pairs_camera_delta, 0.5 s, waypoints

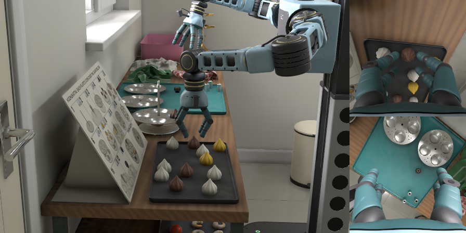R 49 -298 2102, -30 95 11, -53 -26 81, 112, tips 19 -66 131, 19 66 131, -19 66 131, -19 -66 131. L 58 45 1545, 0 95 30, 100 -2 8, 34, tips 18 25 131, 19 -25 131, -19 -25 131, -19 25 131. Base. Camera 564, 1 -95 -30

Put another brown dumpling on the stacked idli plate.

R: position x=+0 y=+0 z=+0 thumb thumb_x=+0 thumb_y=-1 thumb_z=+0 index index_x=+0 index_y=+0 index_z=+0 middle middle_x=+0 middle_y=+0 middle_z=+0 ring ring_x=+0 ring_y=+0 ring_z=+0 | L: position x=+1 y=+33 z=+10 rotation rx=-0.1 ry=+0.2 rz=+0.7 grip=+1 thumb thumb_x=+0 thumb_y=+0 thumb_z=+0 index index_x=+0 index_y=+0 index_z=+0 middle middle_x=+0 middle_y=+0 middle_z=+0 ring ring_x=+0 ring_y=+1 ring_z=+0 | base forward=+0 left=+0 turn_left=+0.0
